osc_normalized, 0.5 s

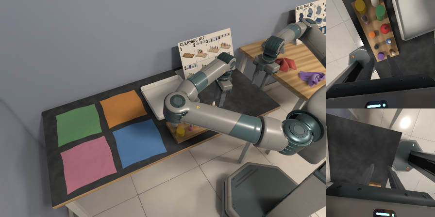R 425 -87 979, 0 3 -100, -100 8 0, 50. L 466 180 976, -1 -3 -100, 93 -37 0, 48. Base. Camera -34 849 1810, 56 -35 -75, -56 -83 -4

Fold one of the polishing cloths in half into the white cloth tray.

[-0.036, 0.111, -0.006, 0.006, -0.004, -0.135, 0.22, 0.000, -0.020, 0.004, 0.003, 0.001, 0.183, 0.24, 0.000, 0.000, 0.000]
